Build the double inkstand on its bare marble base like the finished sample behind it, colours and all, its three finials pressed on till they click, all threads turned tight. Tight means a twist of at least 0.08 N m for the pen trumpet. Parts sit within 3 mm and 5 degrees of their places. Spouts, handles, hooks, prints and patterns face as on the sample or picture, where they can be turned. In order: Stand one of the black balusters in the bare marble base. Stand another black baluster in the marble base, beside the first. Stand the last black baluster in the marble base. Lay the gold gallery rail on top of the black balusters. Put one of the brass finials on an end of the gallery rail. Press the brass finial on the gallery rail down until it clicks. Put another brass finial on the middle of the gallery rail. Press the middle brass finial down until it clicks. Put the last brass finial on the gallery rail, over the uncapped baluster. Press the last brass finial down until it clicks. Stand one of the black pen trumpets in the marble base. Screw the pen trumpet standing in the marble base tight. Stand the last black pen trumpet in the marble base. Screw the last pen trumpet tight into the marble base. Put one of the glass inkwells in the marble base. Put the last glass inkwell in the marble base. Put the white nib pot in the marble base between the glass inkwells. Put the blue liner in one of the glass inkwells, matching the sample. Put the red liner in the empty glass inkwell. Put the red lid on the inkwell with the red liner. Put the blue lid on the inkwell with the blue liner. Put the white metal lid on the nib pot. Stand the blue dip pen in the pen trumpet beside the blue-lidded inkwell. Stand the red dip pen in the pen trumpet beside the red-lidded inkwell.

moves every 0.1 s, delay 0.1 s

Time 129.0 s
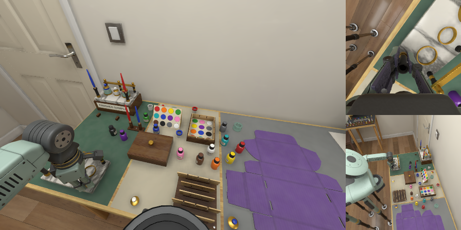C543 R421626294492600497467500595016e414563207

R500501501500520500500
R501501501500520500500
R501501501500520500500
R501501501500520500500
R500501500500520500500
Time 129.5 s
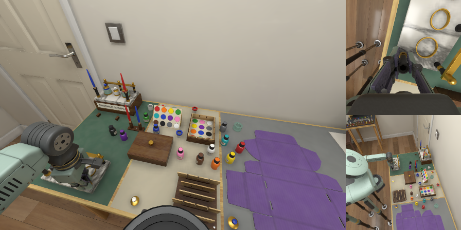C543 R421626294492600500499500600016e414566205

R501501500500521500500
R501501501500521500500
R501501501500520500500
R501501500500520500500
R501501500500521500500
